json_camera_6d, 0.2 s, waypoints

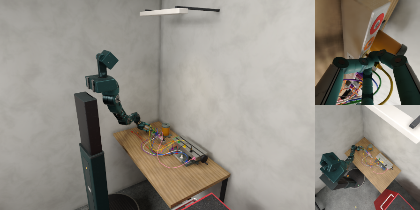R -63 267 2118, 89 42 20, 46 -82 -33, 2, tips 0 5 143, 10 6 151, -11 6 150. Base. Camera 1940, 2 -93 -37
{"arm": {"position": [-0.063, 0.267, 2.118], "rotation": [-0.023, -0.379, 0.925, 0.464, -0.823, -0.326], "gripper": 0.002, "thumb": [0.000, 0.005, 0.143], "index": [0.010, 0.006, 0.151], "middle": [-0.011, 0.006, 0.150]}, "base": [0.000, 0.000, 0.000]}

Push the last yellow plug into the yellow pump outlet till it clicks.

{"arm": {"position": [-0.063, 0.273, 2.121], "rotation": [-0.024, -0.374, 0.927, 0.474, -0.820, -0.319], "gripper": 0.042, "thumb": [0.000, 0.024, 0.127], "index": [-0.030, -0.018, 0.109], "middle": [0.026, -0.015, 0.111]}, "base": [0.000, 0.000, 0.000]}
